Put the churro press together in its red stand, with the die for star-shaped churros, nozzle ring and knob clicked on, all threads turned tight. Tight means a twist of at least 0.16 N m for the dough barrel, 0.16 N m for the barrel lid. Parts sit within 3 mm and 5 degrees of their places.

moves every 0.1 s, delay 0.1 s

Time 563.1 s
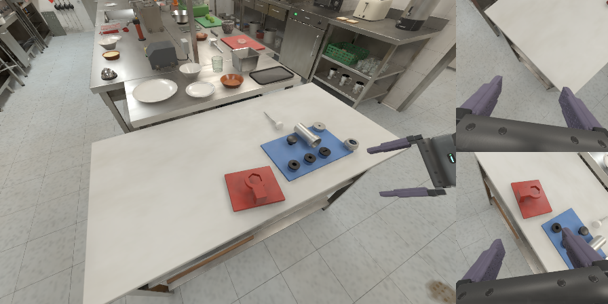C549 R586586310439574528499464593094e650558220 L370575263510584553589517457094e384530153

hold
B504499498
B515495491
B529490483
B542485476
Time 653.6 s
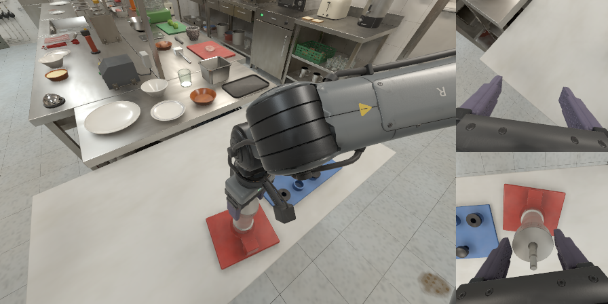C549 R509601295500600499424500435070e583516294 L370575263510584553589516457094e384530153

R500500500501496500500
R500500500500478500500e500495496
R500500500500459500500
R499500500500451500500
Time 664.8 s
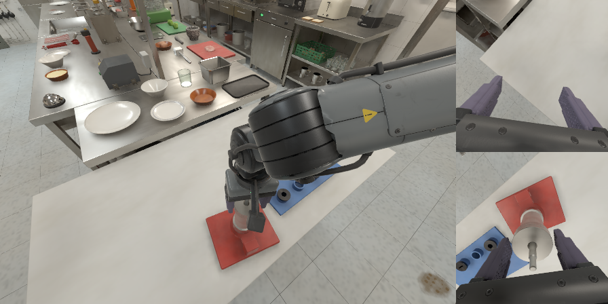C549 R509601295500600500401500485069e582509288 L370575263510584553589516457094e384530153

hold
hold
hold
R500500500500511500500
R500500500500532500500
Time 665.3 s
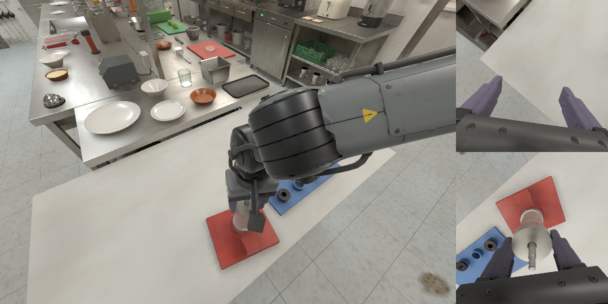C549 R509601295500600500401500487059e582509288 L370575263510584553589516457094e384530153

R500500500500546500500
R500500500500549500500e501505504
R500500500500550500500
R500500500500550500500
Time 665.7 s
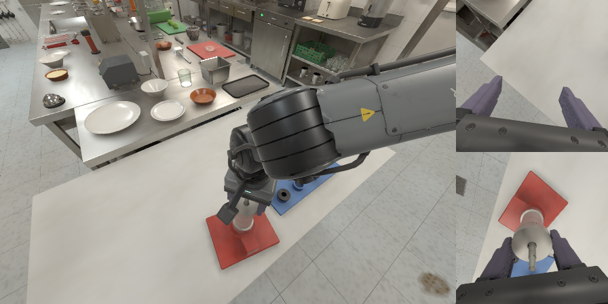C549 R509601295500600500410500543059e582511290 L370575263510584553589516457094e384530153

R500500500500550500500e501504505
R500500500500550500500
R500500500500543500500
R500500501500529501500
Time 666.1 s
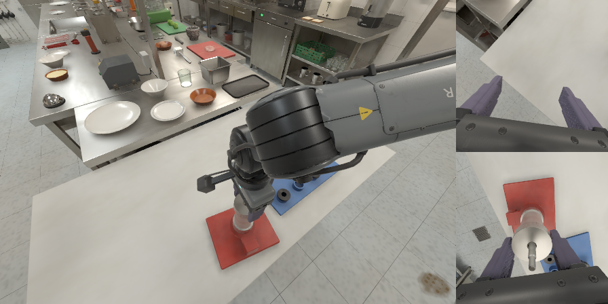C549 R509601295500600500473500596059e582514293 L370575263510584553589516457094e384530153

R500500501500520500500
R500500501500517500500e500499499
R500500500501516500500
R500500500501516500500
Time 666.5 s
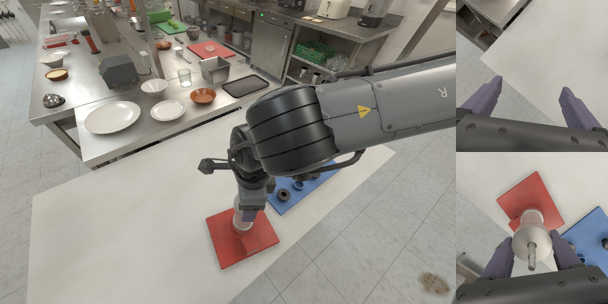C549 R509601295500600499505501600059e583514293 L370575263510584553589516457094e384530153

R500500501500517500500
R500500501500517500500
R500500501501516500500
R500500500501516500500
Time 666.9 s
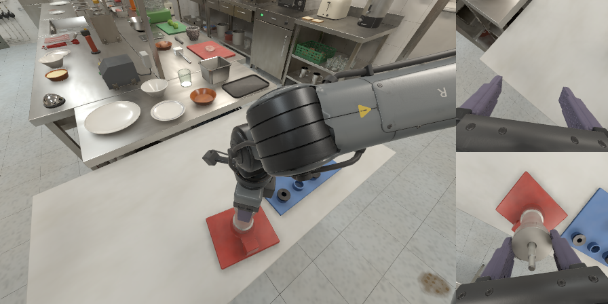C549 R509601295500600499530501595059e583516294 L370575263510584553589516457094e384530153

R500500501501517500500
R500500501501517500500
R500500501500516500500
R500500501501516500500e500499499
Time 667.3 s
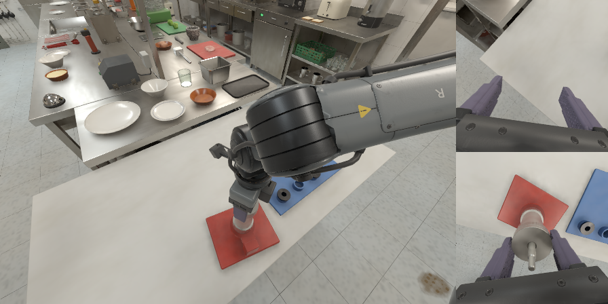C549 R509601295500600499553501585059e583517295 L370575263510584553589516457094e384530153

R500500501501517500500
R500500501501517500500
R500500501500516500500
R500500501500516500500e499497498
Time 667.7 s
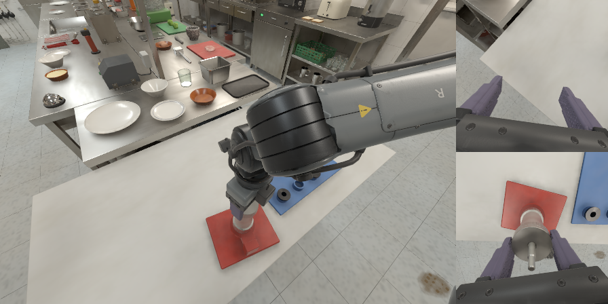C549 R509601295500600499573501568059e583517295 L370575263510584553589516457094e384530153

R500500500501524500500e498491493
R500500500501538500500
R500500501500547500500e499501500
R500500501500549500500
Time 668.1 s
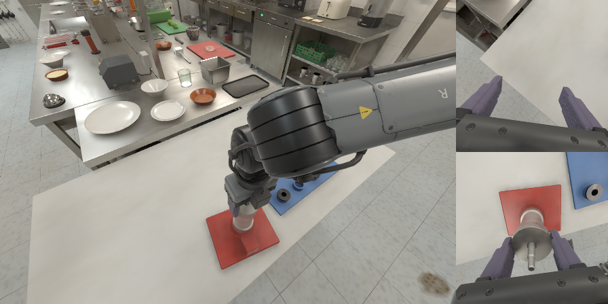C549 R509601295499600500596501528059e583516294 L370575263510584553589516457094e384530153

R500500501500550499500e499503502
R500500500500550499500e498495496
R500500500500541500500
R500500500501525500500
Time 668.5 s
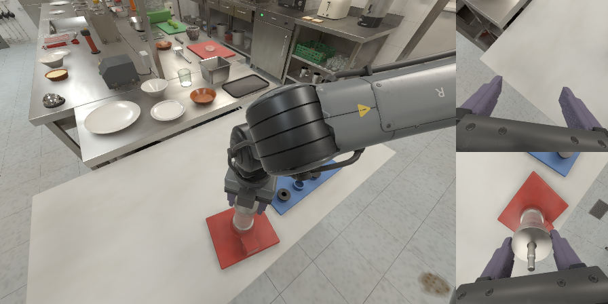C549 R509601295500600500590500456059e583515294 L370575263510584553589517457094e384530153

R500500501500513500500
R500500501500507500500e500498499
R500500500500505500500
R500500500500505500500
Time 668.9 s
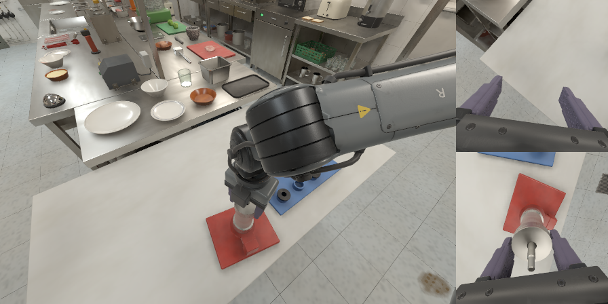C549 R508601295500600500580500440059e582515294 L370575263510584553589516457094e384530153

R500500500500504500500
R501500501500504500500
R501500501500504500500
R500500500500505500500
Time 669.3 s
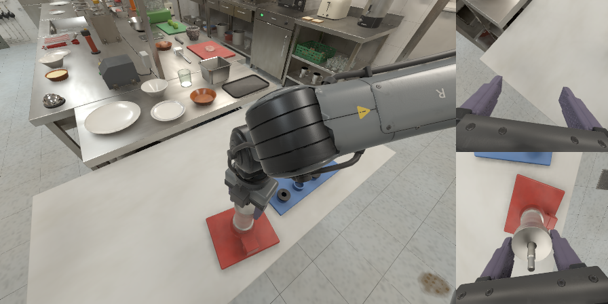C549 R509601295500600500577500436059e583516294 L370575263510584553589516457094e384530153

R500500500500505500500
R500500500500504500500
R500500500500504500500
R500500500500505500500
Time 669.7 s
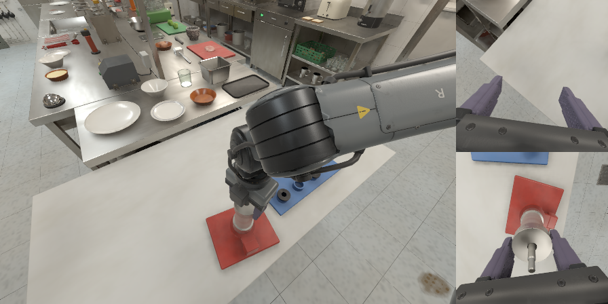C549 R509601295500600500573500432058e583516294 L370575263510584553589516457094e384530153

R500500500500506500500
R500500500500509500500
R500500500500510500500
R500500500500498500500
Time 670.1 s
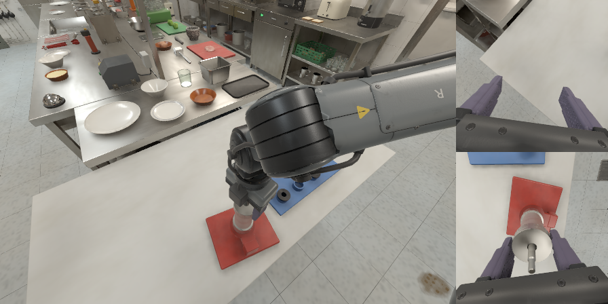C549 R509601295500600500568500426058e582516295 L370575263510584553589516457094e384530153

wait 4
R500500500500500500518
hold
hold
hold
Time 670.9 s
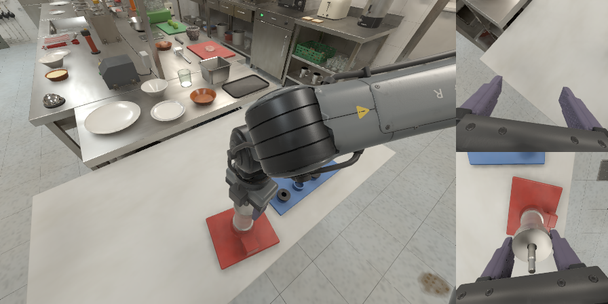C549 R509601295500600500570500429058e582516295 L370575263510584553589516457094e384530153

hold
hold
R500496501500499500500
R502483502e503488488
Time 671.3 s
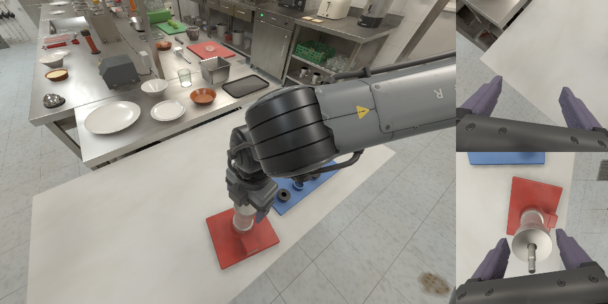C549 R509601295500600500570500429076e582516295 L370575263510584553589516457094e384530153

R507476509502497498500e505479479
R521489527505492496500e507486484
R534506543508487493500e509497494
R539516549511483491500e509502499
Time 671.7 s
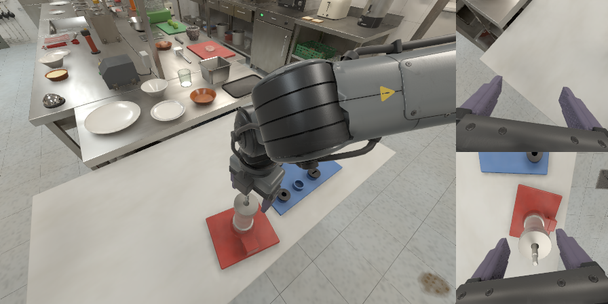C549 R515596303504600505576500435076e586511288 L370575263510584553589516457094e384530153

R538520550514480491500e509504501
R536523550517477491500e514510505
R535525550518476492500e521518508
R533527550519476494500e528523508
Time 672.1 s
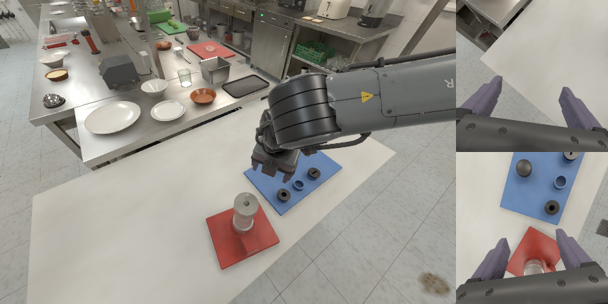C549 R531605326512595529593500462076e592515290 L370575263510584553589516457094e384530153

R531528549519477496500e539537511
R528531547519478497500e549555512
R524534544518479499500e554569506
R517536537515483500500e551571499
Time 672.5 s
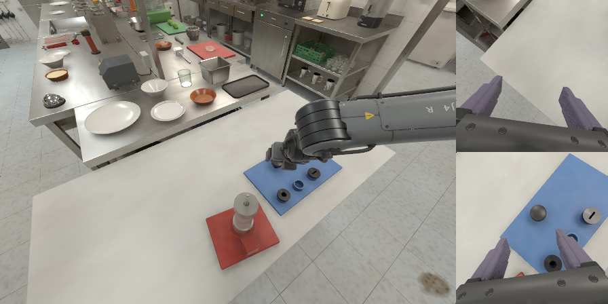C549 R544618347502583556600500496076e612537294 L370575263510584553589516457094e384530153

R512535529512488501500e538561494
R507528519508492501500e525543492
R503519511505496501500e514529495
R501509505e507515497
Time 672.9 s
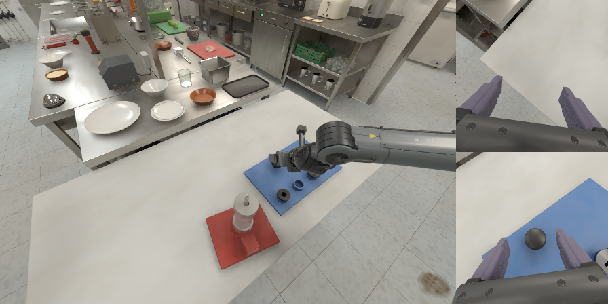C549 R549631358491574566599500513076e623557292 L370575263510584553589516457094e384530153

R500502501501499500500e503504498
R500500500e501500499
hold
hold
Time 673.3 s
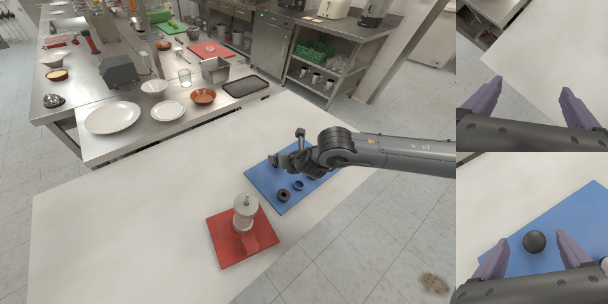C549 R549633358491573567599500514076e624558292 L370576263510584553589516457094e384530153

R499513505500500500496e499508502
R499525510e497517506
R499525510e497515505
R499518508e498511503
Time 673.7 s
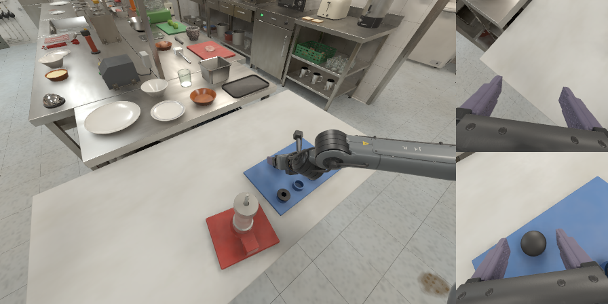C549 R549639361491573567599500514072e623562294 L370575263510584553589516457094e384530153

R500510505e499505501
hold
hold
hold
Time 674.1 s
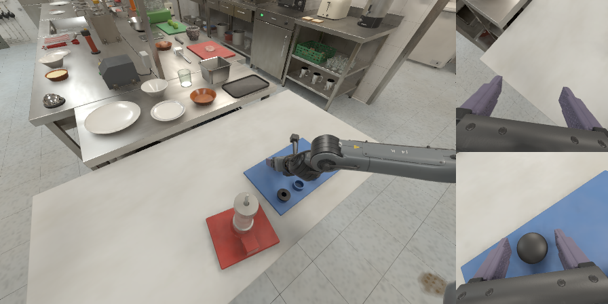C549 R548643363490573567599500514072e623564294 L370575263510584553589516457094e384530153

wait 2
R500500500500501500460
R500500500500501500460
R500500500500500500460
hold
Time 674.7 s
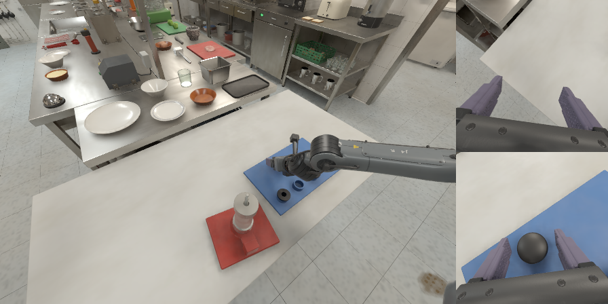C549 R548643363491573568599500513070e622564294 L370575263510584553589516457094e384530153

R500500500500500500460
R500500500500500500460
R500500500500500500490
R500500500500500500490
R498492498500498500490
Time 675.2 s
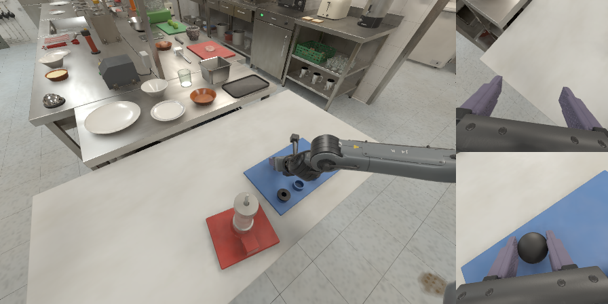C549 R548643363491573567599500514046e622564294 L370575263510584553589516457094e384530153

R495478494500495500500
R491465487500491500500
R485457478500485500500
R481454472500480500500
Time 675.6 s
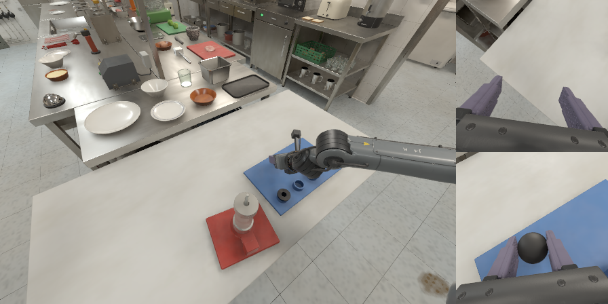C549 R545632359484573566597500524046e628562289 L370575263510584553589516457094e384530153

R478455469500477500500
R476456468499474500500
R475457466499472500500
R475458463500471500500
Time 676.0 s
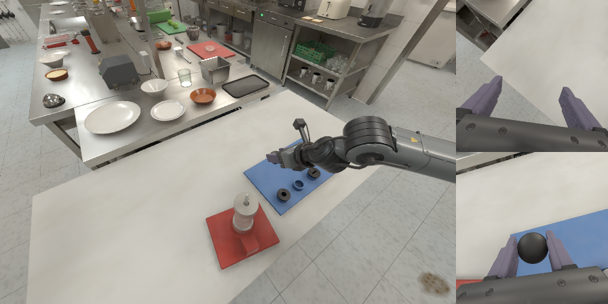C549 R536612345461573556582500557046e633562282 L370575263510584553589516457094e384530153

R475459461500470500500
R474461460499469500500
R473462459499470501500e499487500
R473464458500471501500
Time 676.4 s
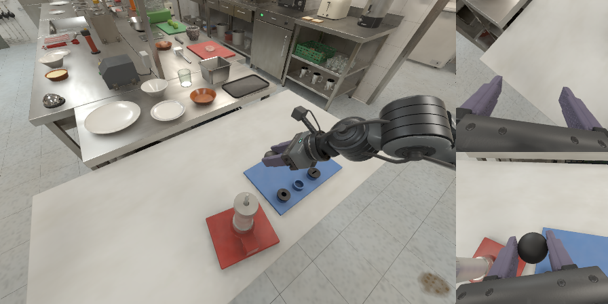C549 R525594327441573533549500587046e634559281 L370575263510584553589516457094e384530153

R474466456500472500500
R474470456499475500500
R475474458499478500500
R478481462500483500500
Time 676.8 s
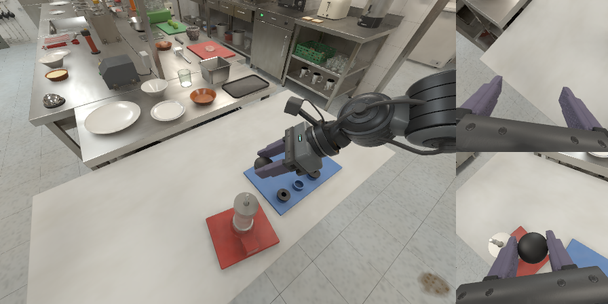C549 R514580308432573508512500599046e629551284 L370576263510584553589516457094e384530153

R481488468500488501500
R486496476499491501500e494490502
R491503485499495500500e497494501
R496504493500497500500
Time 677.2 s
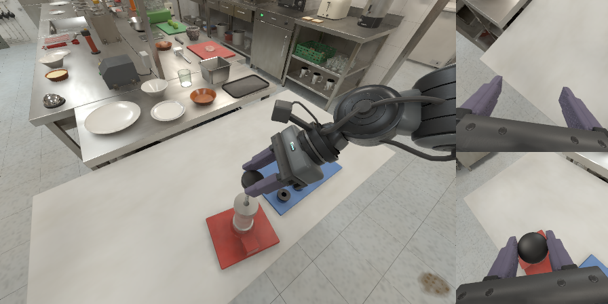C549 R507576297432573497496500600046e627547286 L370575263510584553589516457094e384530153

hold
hold
R500500500
hold
R500503500
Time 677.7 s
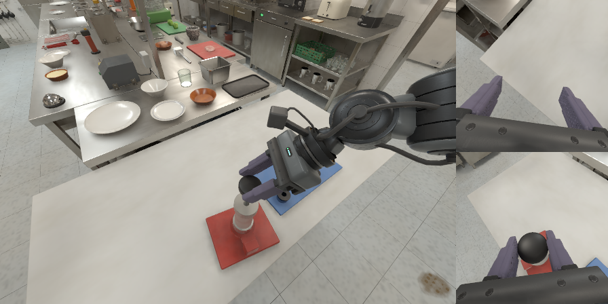C549 R506577295432573496493500600046e626547286 L370575263510584553589516457094e384530153

R500507500
R500509500
R500509500
R500509500
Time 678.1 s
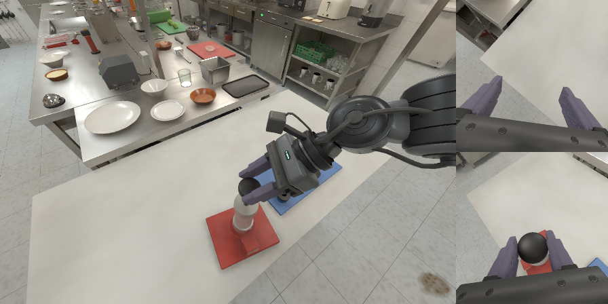C549 R506580295432573496493500600046e627548286 L370575263510584553589516457094e384530153

R500509500
R500508500
R500506500500500499500
R501507499
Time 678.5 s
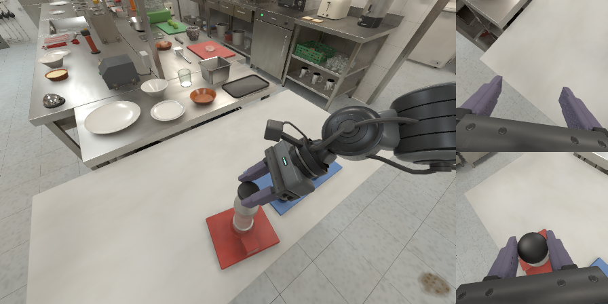C549 R506583295432573496493500600046e627549287 L370575263510584553589516457094e384530153

R500509499500500498500
R500510498
R501511498499501497500
R501511499
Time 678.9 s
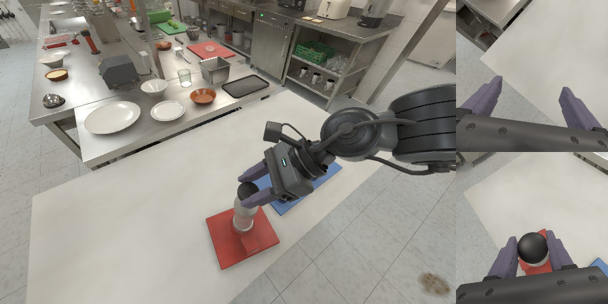C549 R506584295432573496493499600046e627549287 L370575263510584553589516457094e384530153

hold
R501510498500500498500
R501508499
R500506499499500499500
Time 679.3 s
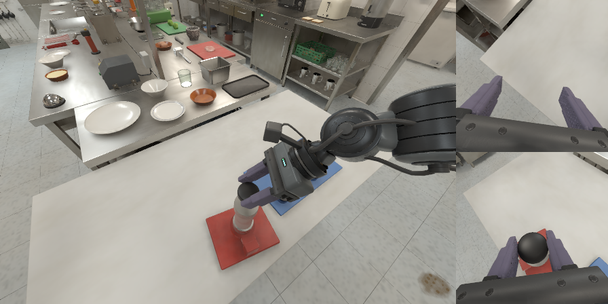C549 R506584295432573496493500600046e627549287 L370575263510584553589516457094e384530153

R500503499
hold
hold
R501502499
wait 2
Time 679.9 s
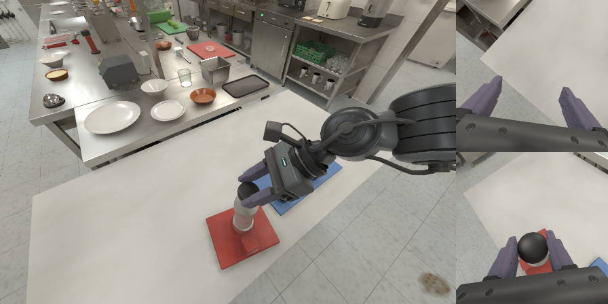C549 R506584295432573496493500600046e627549287 L370575263510584553589517457094e384530153

R501503499500500500524
hold
R500503500499500499500
hold
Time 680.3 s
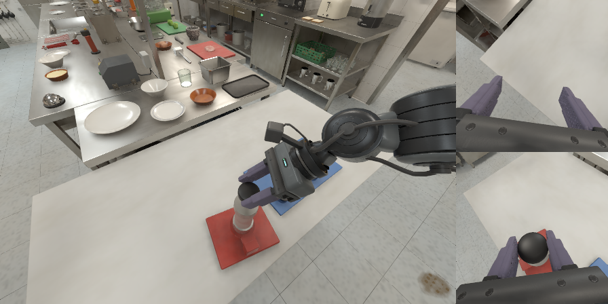C549 R506584295432573496493500600060e627549287 L370575263510584553589516457094e384530153

R500500500
hold
R505495500
R512486501
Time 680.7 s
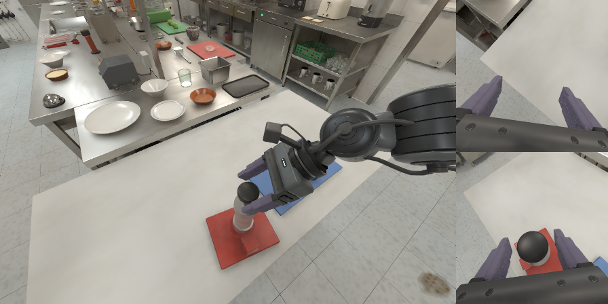C549 R507583295433574495493500600070e627549286 L370575263510584553589516457094e384530153

R518478501
R521474501
R519472501
R516471501
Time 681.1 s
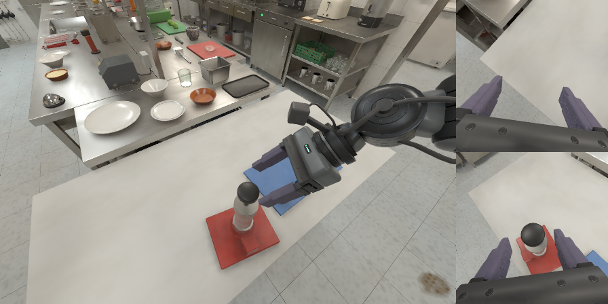C549 R514574295432573496494500600070e631551283 L370575263510584553589516457094e384530153

R513474501
R509480501
R505488500
hold
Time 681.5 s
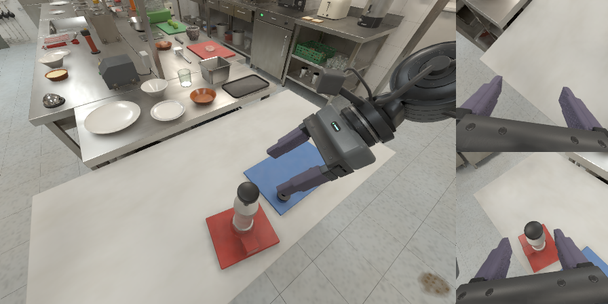C549 R519563295432574495494500600070e632549281 L370575263510584553589516457094e384530153

R500499500
Re501496497
hold
hold
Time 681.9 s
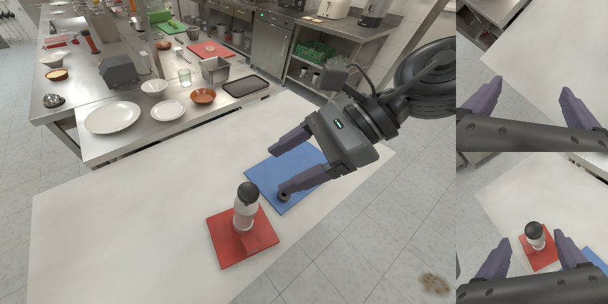C549 R519563295433574495493500600070e632549280 L370575263510584553589516457094e384530153

hold
hold
hold
hold
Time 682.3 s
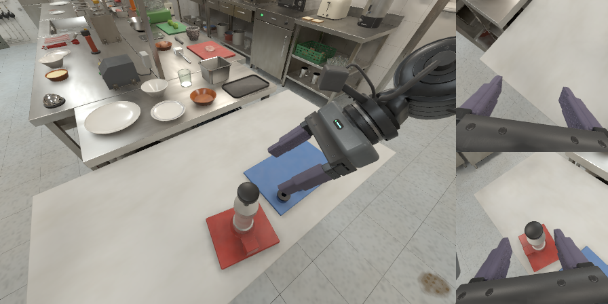C549 R519563295433574495493500600070e632548280 L370575263510584553589516457094e384530153

hold
hold
hold
hold
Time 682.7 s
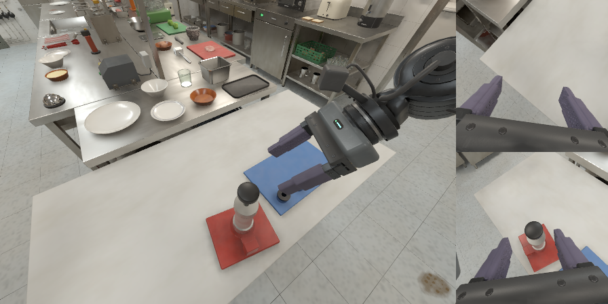C549 R519563295433574495493500600070e632548280 L370575263510584553589516457094e384530153

done
